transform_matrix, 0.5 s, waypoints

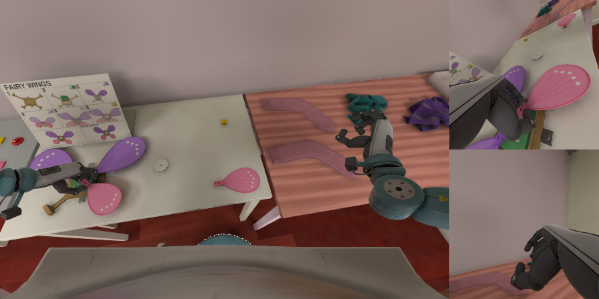R 468 -344 196, 79 20 -57, 55 -64 54, 17, tips 17 25 106, 17 70 108, 6 44 74. L 350 450 25, -7 -12 -99, -80 60 -2, 4, tips 19 -33 107, 18 -59 109, 7 -45 63. Base. Head 0 60. Camera 168 0 574, 50 0 -87, 0 -100 0
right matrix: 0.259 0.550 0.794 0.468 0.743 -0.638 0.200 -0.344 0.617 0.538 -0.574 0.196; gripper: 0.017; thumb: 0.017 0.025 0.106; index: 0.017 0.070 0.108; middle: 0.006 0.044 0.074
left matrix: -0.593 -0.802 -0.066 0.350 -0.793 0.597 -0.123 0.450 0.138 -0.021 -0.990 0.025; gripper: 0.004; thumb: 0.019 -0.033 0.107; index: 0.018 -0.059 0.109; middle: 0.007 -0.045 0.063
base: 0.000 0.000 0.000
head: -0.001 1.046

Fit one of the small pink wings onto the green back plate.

right matrix: 0.266 0.551 0.791 0.468 0.743 -0.640 0.196 -0.344 0.614 0.536 -0.579 0.196; gripper: 0.018; thumb: 0.017 0.024 0.106
left matrix: -0.594 -0.802 -0.064 0.351 -0.793 0.597 -0.123 0.451 0.137 -0.023 -0.990 0.013; gripper: 0.000; thumb: 0.020 -0.049 0.097; index: 0.022 -0.041 0.098
base: 0.000 0.000 -0.001
head: -0.003 1.045
